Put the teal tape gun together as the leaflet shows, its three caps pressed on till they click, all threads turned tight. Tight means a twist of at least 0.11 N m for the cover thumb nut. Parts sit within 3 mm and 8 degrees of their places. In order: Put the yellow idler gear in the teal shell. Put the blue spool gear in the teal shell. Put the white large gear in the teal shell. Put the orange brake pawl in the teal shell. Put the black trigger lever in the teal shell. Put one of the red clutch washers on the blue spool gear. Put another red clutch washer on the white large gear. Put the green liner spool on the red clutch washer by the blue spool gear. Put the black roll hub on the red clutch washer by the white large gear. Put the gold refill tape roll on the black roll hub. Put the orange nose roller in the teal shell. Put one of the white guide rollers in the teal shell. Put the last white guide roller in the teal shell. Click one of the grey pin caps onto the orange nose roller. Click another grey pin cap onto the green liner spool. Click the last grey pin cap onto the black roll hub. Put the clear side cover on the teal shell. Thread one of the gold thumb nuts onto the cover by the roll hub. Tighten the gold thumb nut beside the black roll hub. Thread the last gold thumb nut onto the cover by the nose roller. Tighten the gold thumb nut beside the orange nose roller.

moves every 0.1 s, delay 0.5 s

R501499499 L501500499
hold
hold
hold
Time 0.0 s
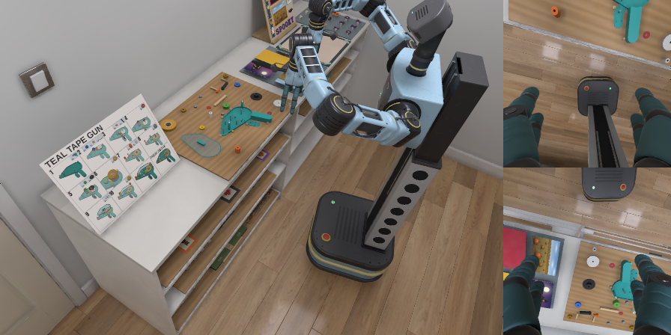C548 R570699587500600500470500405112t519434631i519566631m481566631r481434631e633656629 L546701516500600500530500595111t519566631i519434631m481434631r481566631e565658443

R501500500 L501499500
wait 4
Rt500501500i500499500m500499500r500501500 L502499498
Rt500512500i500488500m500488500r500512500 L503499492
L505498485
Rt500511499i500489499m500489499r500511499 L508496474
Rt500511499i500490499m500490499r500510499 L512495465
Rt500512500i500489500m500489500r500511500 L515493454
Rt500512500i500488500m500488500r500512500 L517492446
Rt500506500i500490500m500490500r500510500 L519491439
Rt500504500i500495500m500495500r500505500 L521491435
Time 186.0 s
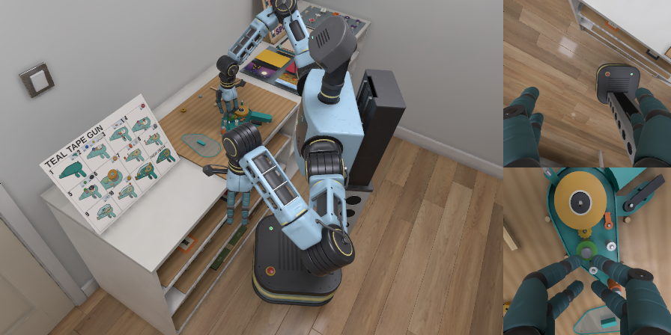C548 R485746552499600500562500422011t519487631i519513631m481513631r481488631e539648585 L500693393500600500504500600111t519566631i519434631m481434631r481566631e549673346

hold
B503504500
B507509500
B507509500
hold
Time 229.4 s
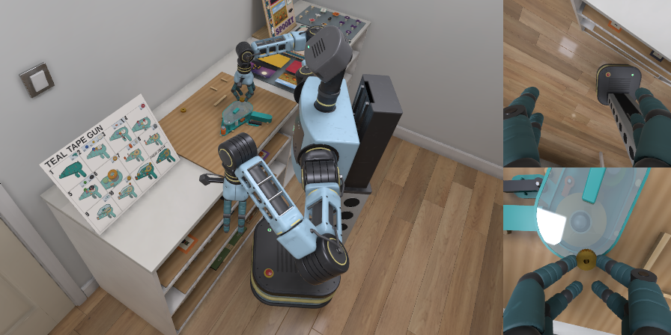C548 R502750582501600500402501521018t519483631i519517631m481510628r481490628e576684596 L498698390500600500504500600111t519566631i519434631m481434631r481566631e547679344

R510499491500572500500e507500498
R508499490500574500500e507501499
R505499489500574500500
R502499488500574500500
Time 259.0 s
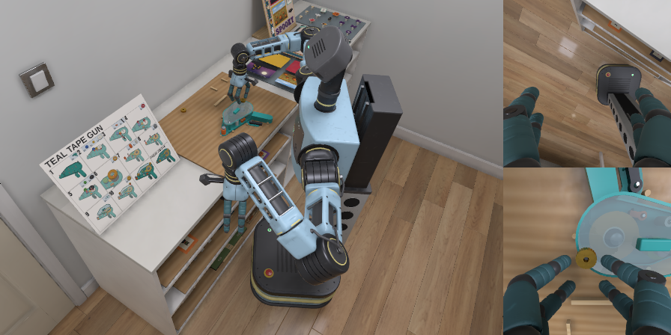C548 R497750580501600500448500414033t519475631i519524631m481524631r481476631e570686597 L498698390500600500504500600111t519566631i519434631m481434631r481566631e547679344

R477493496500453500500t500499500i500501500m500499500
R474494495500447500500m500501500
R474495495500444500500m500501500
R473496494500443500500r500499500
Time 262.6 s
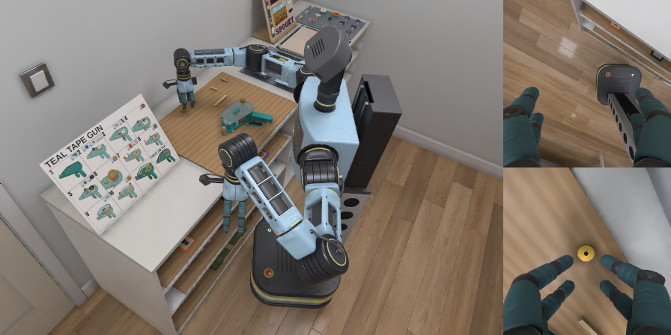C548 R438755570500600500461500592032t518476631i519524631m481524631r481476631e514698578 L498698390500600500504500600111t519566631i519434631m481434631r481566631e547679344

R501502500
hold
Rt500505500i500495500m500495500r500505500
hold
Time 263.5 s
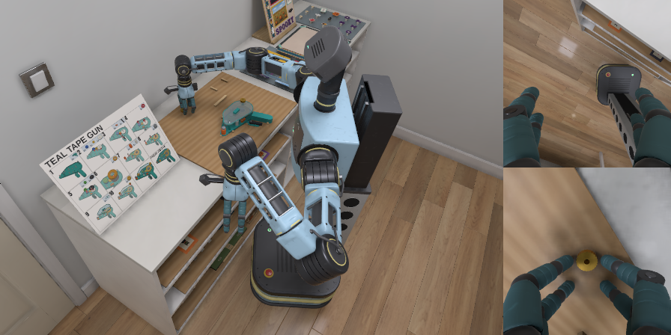C548 R439761570500600500461500592028t518478631i519522631m481523631r481477631e515700578 L498699390500600500504500600111t519566631i519434631m481434631r481566631e547679344

Rt500508497i500487496m500490496r500510496
Rt500511496i500483494m500486494r500513494
Rm500489495
Rt500511496i500482493m500493497r500507497
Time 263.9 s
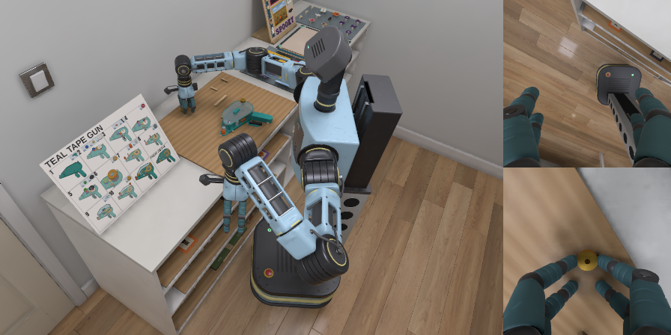C548 R439761569500600500461500592020t518482632i519519631m481517631r481482631e515700578 L498699390500600500504500600111t519566631i519434631m481434631r481566631e547679344

hold
hold
R502493499500498501500
R505485498500496501500
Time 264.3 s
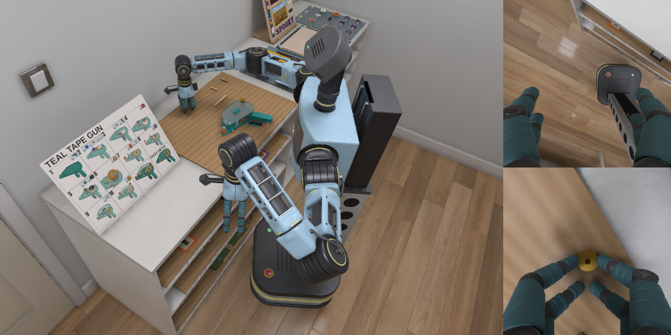C548 R439761570500600500461500592018t518484631i519518631m481506627r481493627e515700578 L498698390500600500504500600111t519566631i519434631m481434631r481566631e547679344

R511477496500491500500
R518473493500485500500
R527473489500477500500
R534475485500469500500
R541479483500463499500
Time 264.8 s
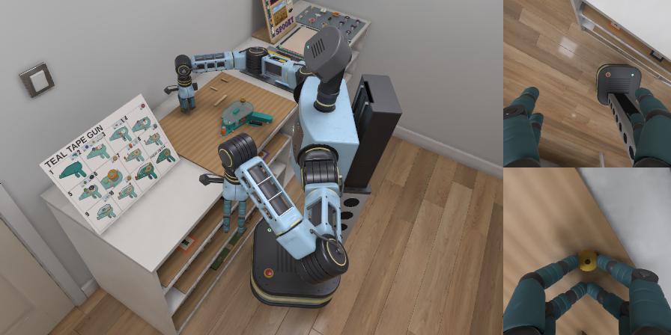C548 R439759569499600500459500591017t518484631i519518631m481506627r481493627e515700578 L498699390500600500504500600111t519566631i519434631m481434631r481566631e547679344

R545483481500460499500e527491519
R547487480500458499500e529492518
R547490480500458499500e528491516
R548492480500457499500
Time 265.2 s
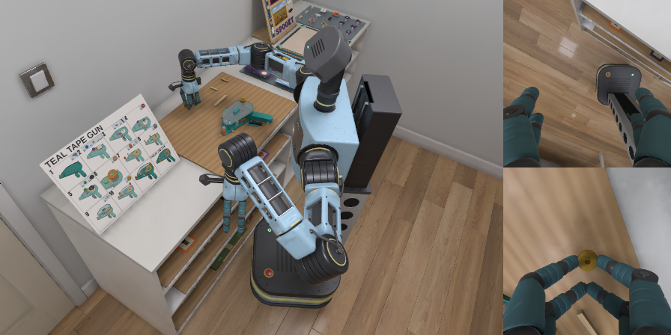C548 R446751566499600500439499579017t518484631i519518631m481506627r481493627e522697584 L498699390500600500504500600111t519566631i519434631m481434631r481566631e547679344

R547495480500457498500
R546497480500459498500
R543499481500462498500
R537501484499467499500
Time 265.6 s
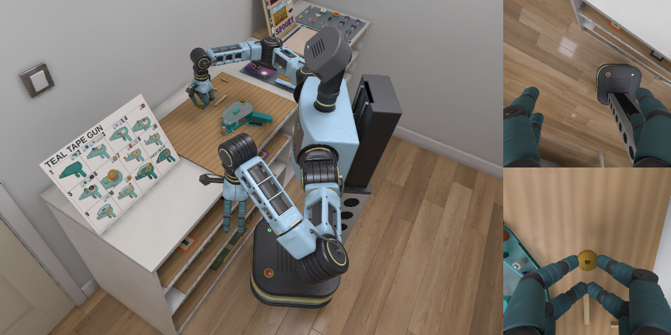C548 R461746559498600501410498543017t518484631i519518631m481506627r481493627e532694590 L498698390500600500504500600111t519566631i519434631m481434631r481566631e547679344

R530502487499472499500
R522504491499480499500
R516504494500486499500
hold
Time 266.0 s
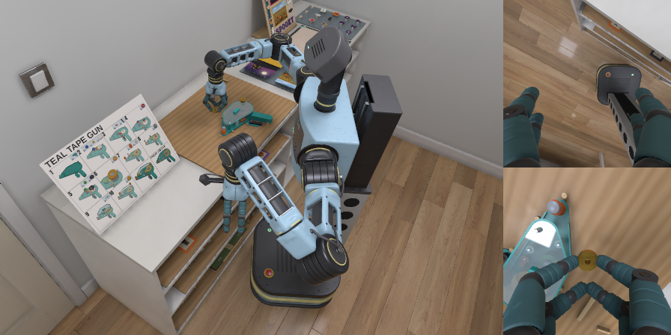C548 R476745553499600501400499497017t518484631i519518631m481506627r481493627e541692594 L498698390500600500504500600111t519566631i519434631m481434631r481566631e547679344

R505501498
hold
hold
R501500500
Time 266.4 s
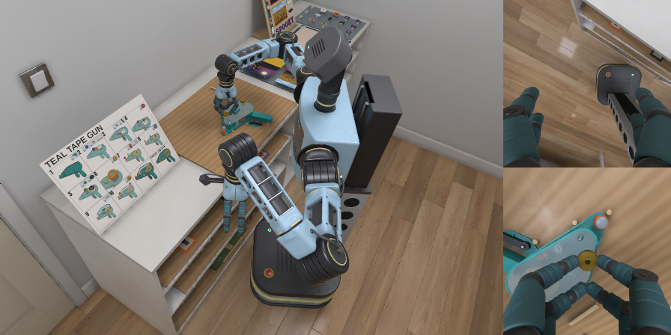C548 R484746549499600500405499470017t518484631i519518631m481506627r481493627e545692596 L498698390500600500504500600111t519566631i519434631m481434631r481566631e547679344

hold
R501500499
R501500497
R502501495499499499500
R502501495
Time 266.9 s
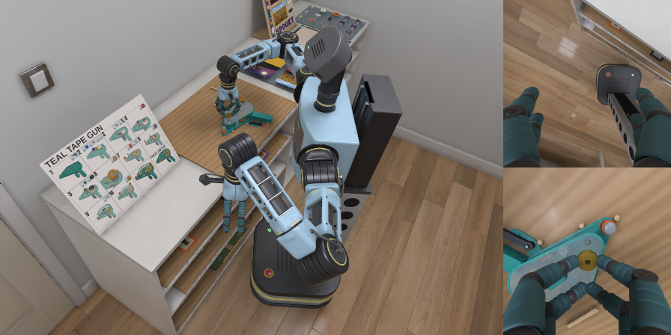C548 R485746549500600500405500467017t518484631i519518631m481506627r481493627e546692596 L498698390500600500504500600111t519566631i519434631m481434631r481566631e547679344

R503501494
R503501494500500500500
R503501494
R503501495
R502501496
hold
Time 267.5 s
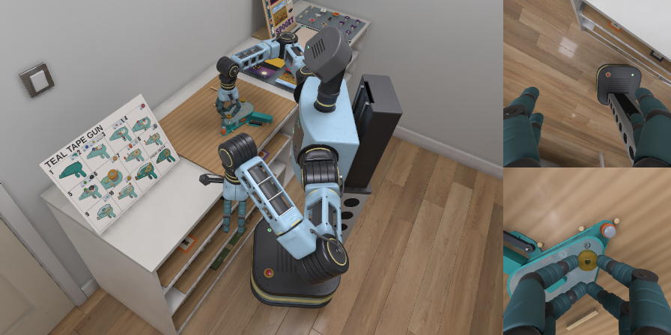C548 R486747547500600500406500467017t518484631i519518631m481506627r481493627e545692595 L498698390500600500504500600111t519566631i519434631m481434631r481566631e547679344

R501501499
R501502499
R501504500
R501505500
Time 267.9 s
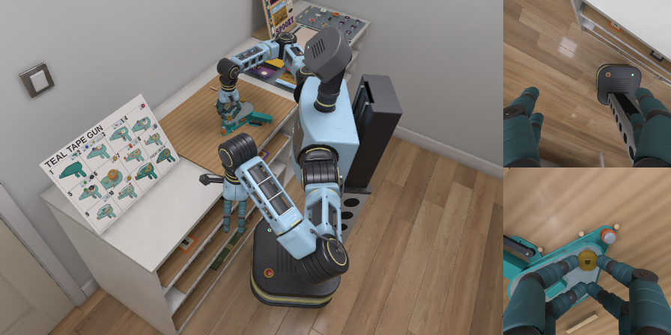C548 R486747545500600500406500467017t518484631i519518631m481506627r481493627e544693595 L498698390500600500504500600111t519566631i519434631m481434631r481566631e547679344

R501505500
R501505500
R501504500
hold
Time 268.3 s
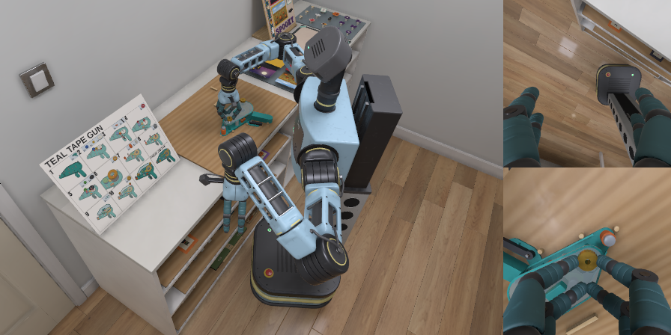C548 R486748545500600500406500467017t518484631i519518631m481506627r481493627e544693595 L498698390500600500504500600111t519566631i519434631m481434631r481566631e547679344

hold
hold
R504500500500524500500t500510497m500496498r500504498
R508500500500548500500t500509497i500484494m500496499
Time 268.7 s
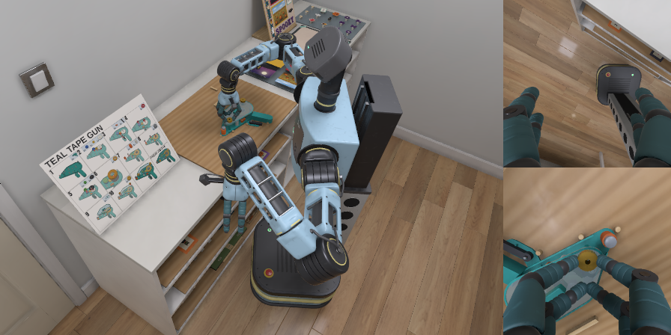C548 R486749545501600500406500467017t518484631i519517631m481506627r481493627e544693595 L498698390500600500504500600111t519566631i519434631m481434631r481566631e547679344

R511500499500567500500m500497499r500503499
R512500497501572500500
R511501495501574500500i500485495
R510501493500574500500m500497499r500503499
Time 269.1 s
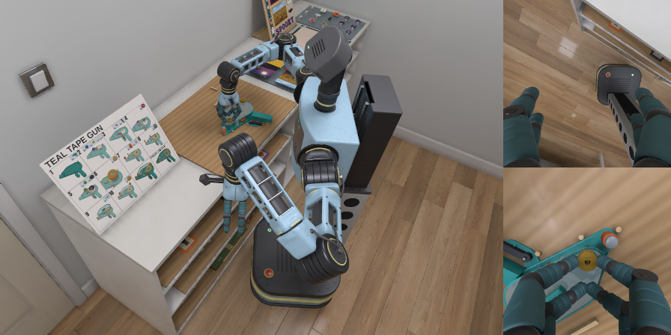C548 R487750545501600500404500472017t518484631i519517631m481506627r481493627e544693595 L498698390500600500504500600111t519566631i519434631m481434631r481566631e547679344

R508500491500574500500
R506500490500574500500e496500499
R503501488500575500500e492500498
R501501488500575500500e490501497
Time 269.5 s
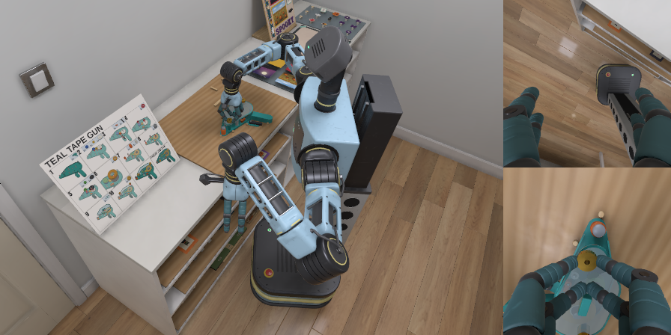C548 R490750544500600500413500549017t518484631i519517631m481506627r481493628e546693596 L498698390500600500504500600111t519566631i519434631m481434631r481566631e547679344

R499501488500575500500e488503496
R496501489500574500500e487504496
R494501491500574500500e487502496
R492501492500574500500
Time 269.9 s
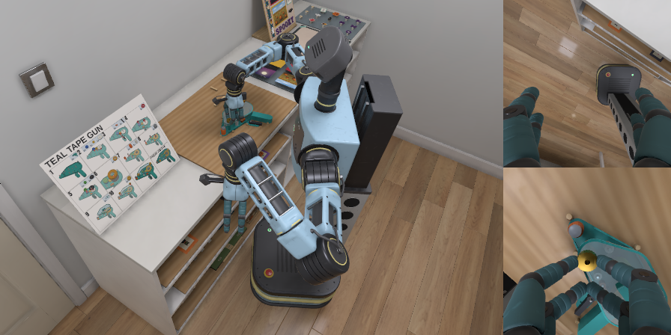C548 R492750541500600500480500598017t518484631i519517631m481506628r481493628e546693596 L498698390500600500504500600111t519566631i519434631m481434631r481566631e547679344

R491500494500575500500
R490501497500575500500
R489501499500574500500
R489501502500574500500
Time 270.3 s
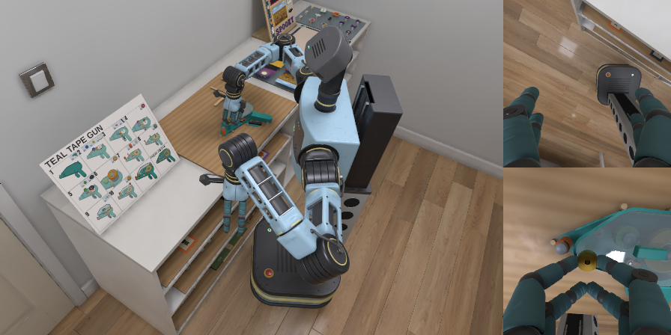C548 R491750537500600500562500579017t518484631i519517631m481506628r481493628e542694594 L498699390500600500504500600111t519566631i519434631m481434631r481566631e547679344

R490501504500574500500
R491501507500575500500
R493501509500575500500
R495500511500575501500e504497502
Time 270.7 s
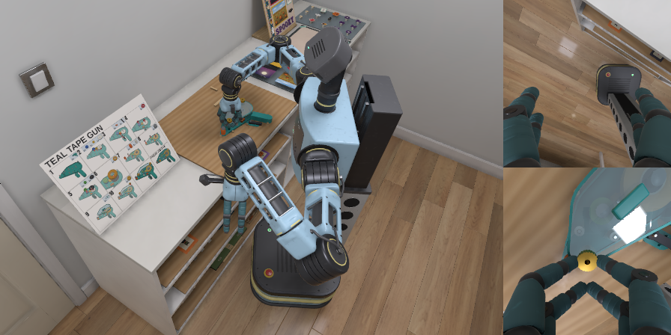C548 R488750535500600500600500504017t518484631i519517631m481506628r481493628e538695593 L498699390500600500504500600111t519566631i519434631m481434631r481566631e547679344

R497501512500574501500
R499501512500573501500
R501501511500564500500
R502501509500552500500t500506498i499489496m500498499r500502499
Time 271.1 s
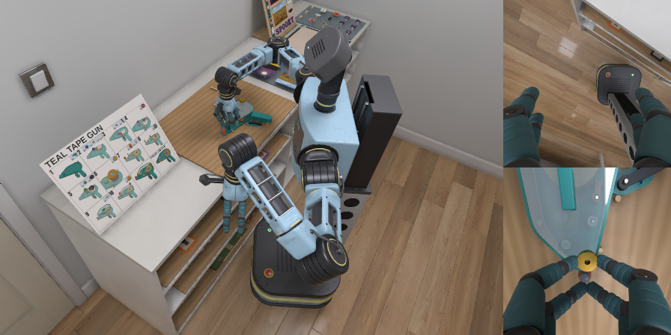C548 R484750537501600500568500427017t518484631i519517631m481506628r481493628e536696592 L498699390500600500504500600111t519566631i519434631m481434631r481566631e547679344

R503500506500533500500t500502500i500496499m500499500r500501500
R502500503500517500500t500499500i500501500m500501500r500499500
Rt500497500i500503500m500503500r500497500
Rt500495500i500505500m500505500r500495500
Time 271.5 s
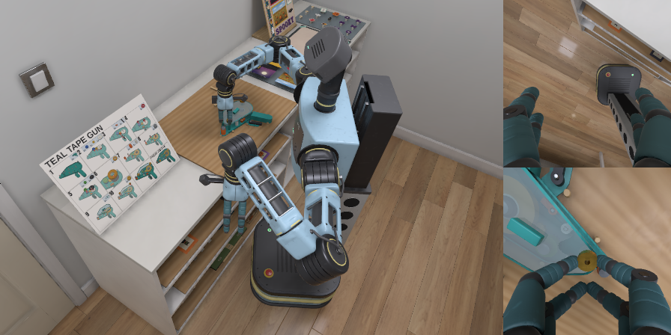C548 R483750541500600500492500400017t518484631i519517631m481506628r481493628e539695593 L498699390500600500504500600111t519566631i519434631m481434631r481566631e547679344

Rt500494500i500505500m500511502r500490502
Rt500497500i500502500m500512503r500489503
Rr500491502
Rm500506501r500494501
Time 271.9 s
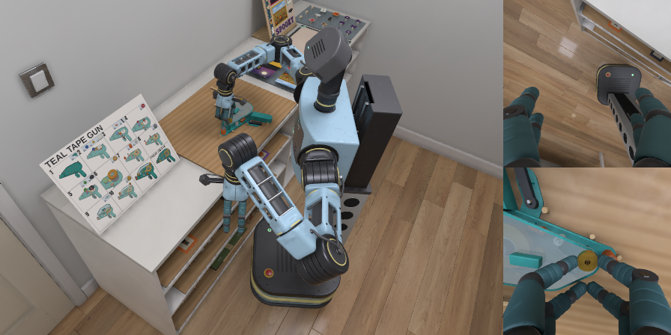C548 R483750542500600500463500407021t518482631i519519631m481507628r481492628e540695594 L498699390500600500504500600111t519566631i519434631m481434631r481566631e547679344

R501499500m500504501
R501498500500496500500
R500497497500477500500
R500496493500455500500
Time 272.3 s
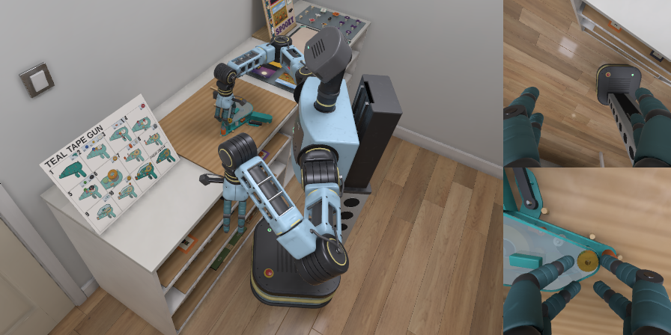C548 R483750542500600500463500407030t518477631i519523631m481519630r481481630e540695594 L498698390500600500504500600111t519566631i519434631m481434631r481566631e547679344

R500497490500438500500t501500500
R502498489500431500500
R504499490500429500500e494497498
R506500490499429500500
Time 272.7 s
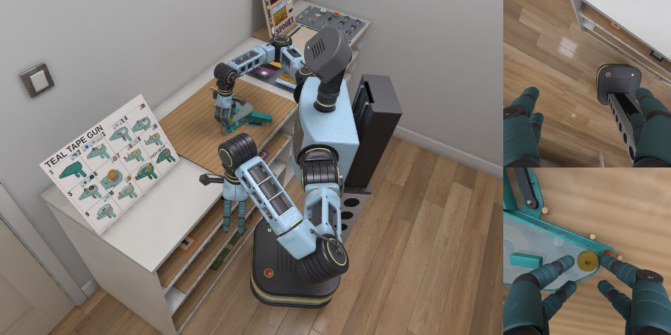C548 R483750542500600500470500405030t518477631i519523631m481522631r481478630e539695594 L498698390500600500504500600111t519566631i519434631m481434631r481566631e547679344

R508499492499429500500
R510500493500429500500
R511500496500428500500
R511500498500428500500
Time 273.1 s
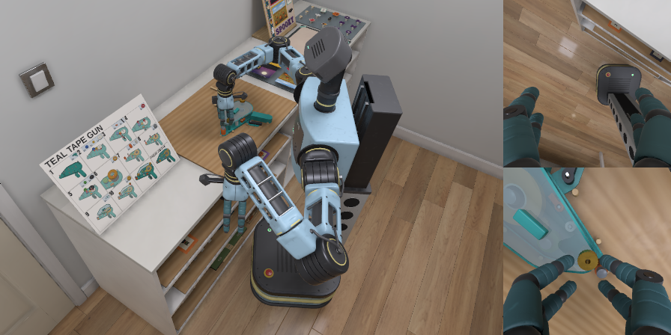C548 R484749538501600500543500410030t519477631i519523631m481522631r481478631e537696593 L498699390500600500504500600111t519566631i519434631m481434631r481566631e547679344

R512499500499428500500
R512499502499429500500
R511500504500429500500
R510500506500429500500
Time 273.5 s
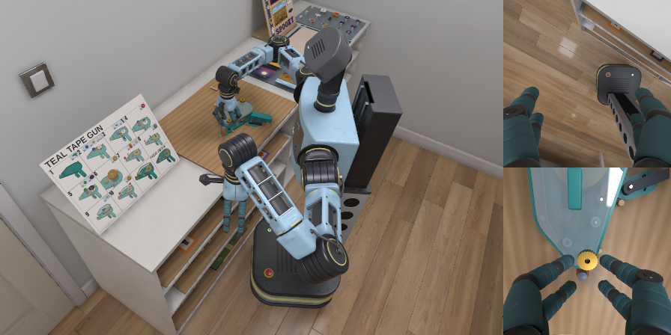C548 R486749536500600500596500471030t519477631i519523631m481522631r481478631e537695593 L498699390500600500504500600111t519566631i519434631m481434631r481566631e547679344

R509500508500428500500
R507499510500428500500
R505499511500428500500
R502500511500429500500
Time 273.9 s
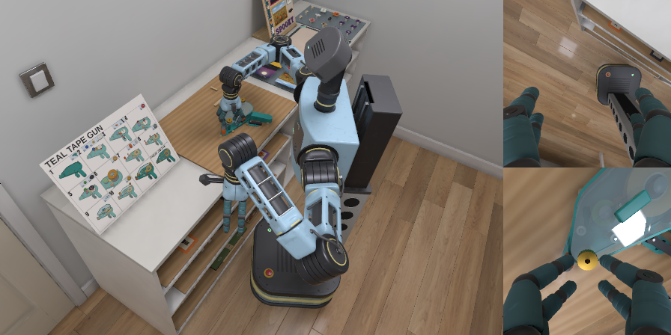C548 R490749536500600500586500551030t519477631i519523631m481522631r481478631e540695594 L498698390500600500504500600111t519566631i519434631m481434631r481566631e547679344

R500500511499429500500e507494502
R498500511499429500500
R496499510500428500500
R494500509500428500500
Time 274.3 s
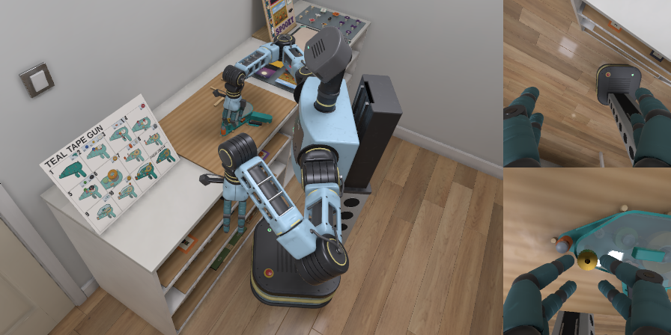C548 R492749539500600500520500598030t519477631i519523631m481522631r481478631e544694595 L498698390500600500504500600111t519566631i519434631m481434631r481566631e547679344

R492500507500428500500
R491501505500428500500
R490502503500428500500
R490502501500432500500
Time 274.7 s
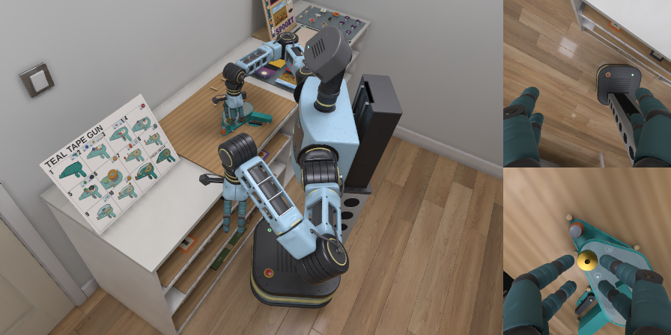C548 R492749543500600500442500581030t519477631i519523631m481522631r481478631e546692596 L498698390500600500504500600111t519566631i519434631m481434631r481566631e547679344

R492501500500452500500
R496500500500474500500
hold
hold
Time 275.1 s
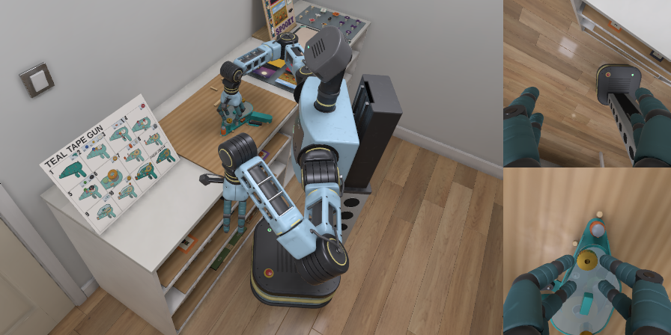C548 R488749545500600500401500511030t519477631i519523631m481522631r481478631e545693596 L498698390500600500504500600111t519566631i519434631m481434631r481566631e547679344

hold
hold
Rt500505500i500495500m500495500r500504501
hold
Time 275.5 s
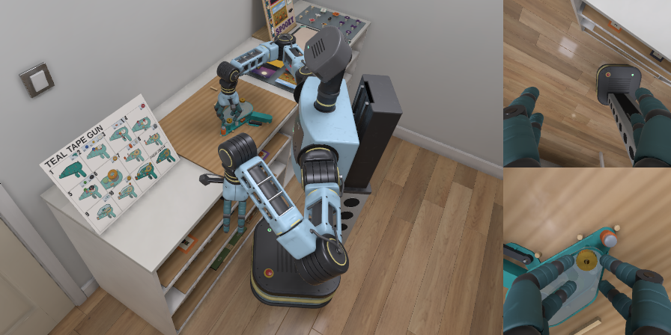C548 R486750545501600500405501469030t519477631i519523631m481522631r481478631e543694595 L498699390500600500504500600111t519566631i519434631m481434631r481566631e547679344

Rt500505500i500495500m500495500r500504500
Rt500505500i500495500m500495500r500505500
Rt500503499i500495498m500496498r500505498
Rt500505498i500490497m500492497r500509497
Rt500508497i500487495m500489496r500511496
Rm500492497
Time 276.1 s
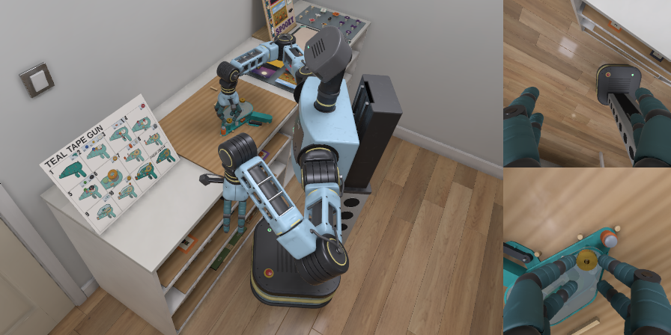C548 R486750545501600500405501469022t519481631i519519631m481518631r481481631e543694595 L498698390500600500504500600111t519566631i519434631m481434631r481566631e547679344

R501499500t500509497i500486495m500493498r500507498
hold
R503499501500513501500r500503499
R507499501500535501500
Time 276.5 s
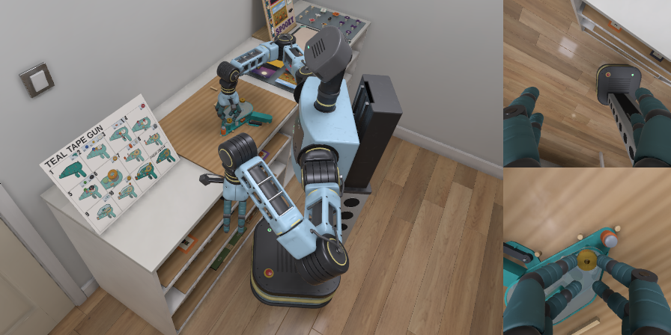C548 R486750545501600500405501469019t519483631i519517631m481512629r481488629e543694595 L498698390500600500504500600111t519566631i519434631m481434631r481566631e547679344

R510499500500556500500
R512499498500568500500
R512499496500573500500
R511499494500574500500e504497502
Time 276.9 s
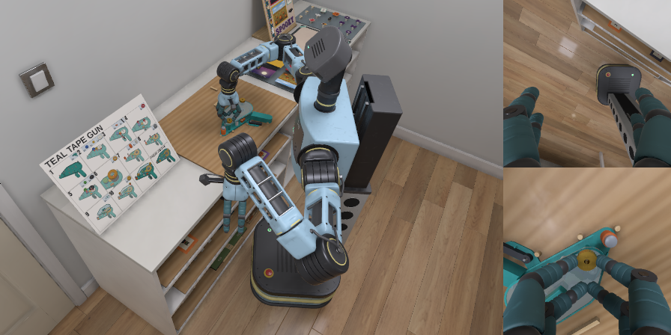C548 R486750545501600500405501469018t519483631i519517631m481507628r481493628e544694595 L498698390500600500504500600111t519566631i519434631m481434631r481566631e547679344

R510499492500574500500e501497501
R508499490500574500500e498498500
R506499489500574500500
R503499488500574500500
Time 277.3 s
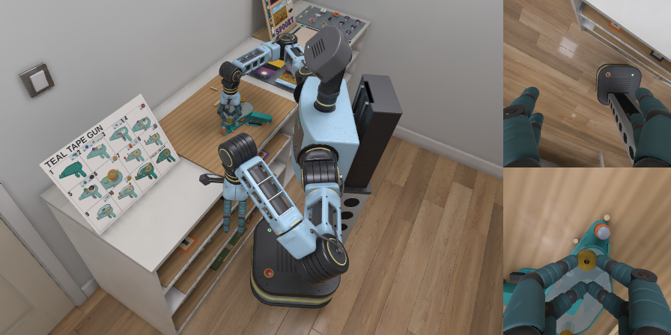C548 R489750545500600500405500530018t519483631i519517631m481506628r481493628e546693596 L498698390500600500504500600111t519566631i519434631m481434631r481566631e547679344

R500499488500574500500
R498500489500574500500
R495500490500575500500
R493500491500575501500
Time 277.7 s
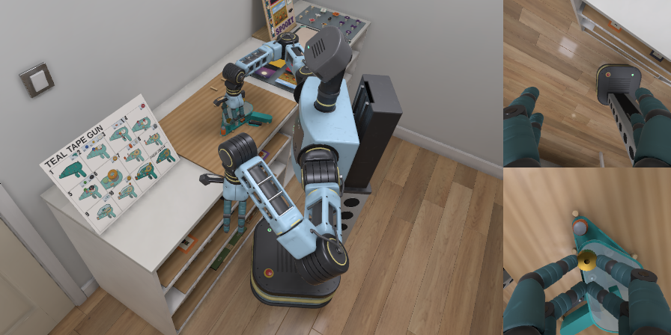C548 R492750542500600500461500592018t519483631i519517631m481506628r481493628e546693596 L498699390500600500504500600111t519566631i519434631m481434631r481566631e547679344

R492499492500574501500e488501496
R491499494500574500500
R490499497500574500500
R489500500500574500500
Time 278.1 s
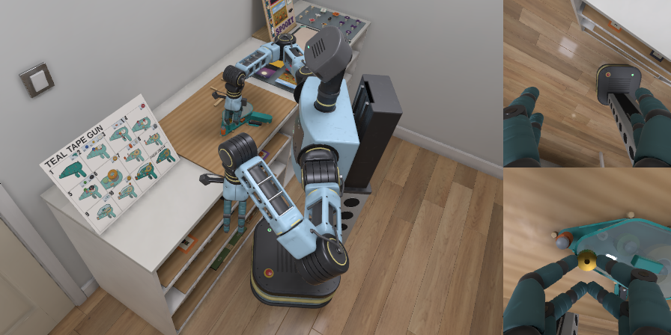C548 R492750538501600500544500590018t519483631i519517631m481506628r481493628e542694595 L498698390500600500504500600111t519566631i519434631m481434631r481566631e547679344

R489500502501574500500
R490499505500574500500
R491499507500574500500
R493499509500574500500e501498501
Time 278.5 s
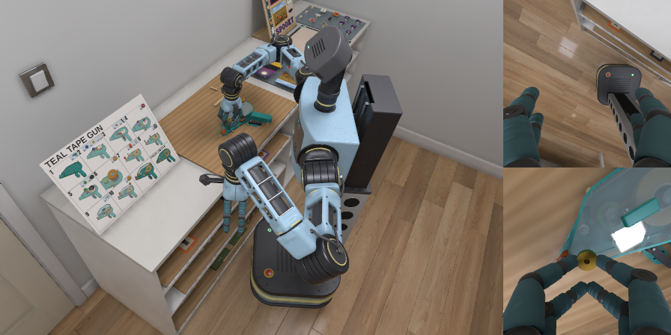C548 R489750536500600500597500525018t519483631i519517631m481506628r481493628e538695593 L498698390500600500504500600111t519566631i519434631m481434631r481566631e547679344

R495500510501574500500e501496501
R498499511501574500500e504496502
R500499511500569500500
R502499510500559500500
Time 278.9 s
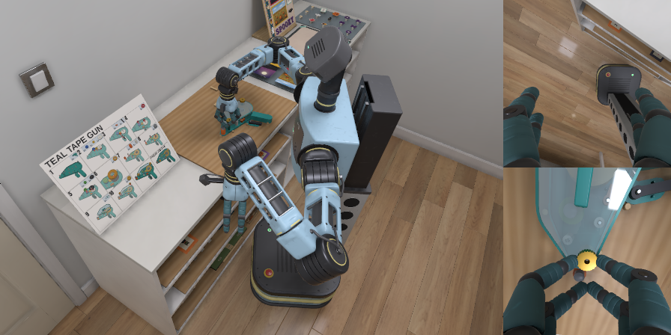C548 R485750536500600500582500443018t519483631i519517631m481506628r481493628e537696593 L498699390500600500504500600111t519566631i519434631m481434631r481566631e547679344

R502499507500543500500t500504499i500493498m500498499r500501499
R502499504500525500500t500499500i500499500m500499500r500499500
Rt500498500i500502500m500502500r500498500
Rt500496500i500504500m500505500r500496500
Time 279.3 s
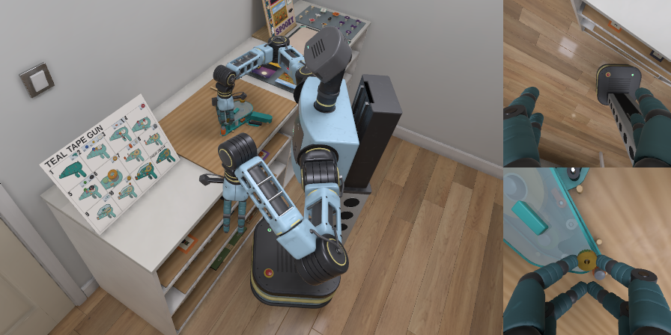C548 R483750540500600500511500401018t519483631i519517631m481506628r481493628e538695593 L498698390500600500504500600111t519566631i519434631m481434631r481566631e547679344

Rt500495500i500506499m500511501r500491501
Ri500504500m500512502r500489502
Rt500499500i500502500m500510502r500490502
Rr500493502
